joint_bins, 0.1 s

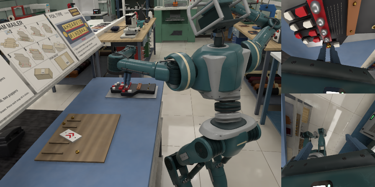R joints 149 66 -107 112 -53 115 -130, 312 -310 321, 0 0 -100, 0 -100 0, 110. L joints 96 44 -98 86 89 -106 -19, 484 304 84, -19 29 -94, -87 -50 2, 14. Torso joints 316. Base. Camera -787 800 646, 82 -38 -43, -44 -90 -5

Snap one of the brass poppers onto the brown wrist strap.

128 128 128 128 128 128 128 255 128 114 125 116 136 127 144 16 128 128 128 128
